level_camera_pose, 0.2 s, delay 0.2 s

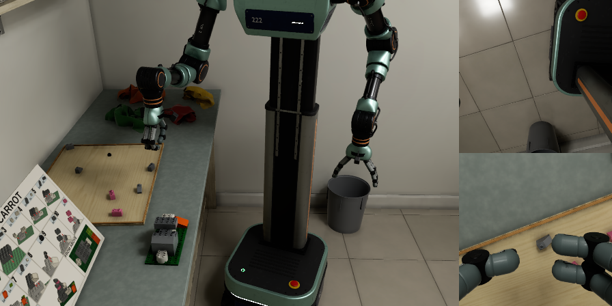R -251 691 1295, -1 100 -2, -30 -2 -95, 24, tips 0 -21 130, 12 20 130, -12 20 130. L 454 893 1399, 0 100 0, -92 0 38, 126, tips 0 75 145, 12 -74 147, -12 -74 147. Base. Camera 1681, -1 49 87, 100 2 0
R437673574499600498470498405024t500500500i500500500m500500500 L613723600500600500408500538126t500500500i500500500m500500500 B500500500

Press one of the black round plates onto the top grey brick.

R433682595499600498469498405024t500500499i500501500m500501500
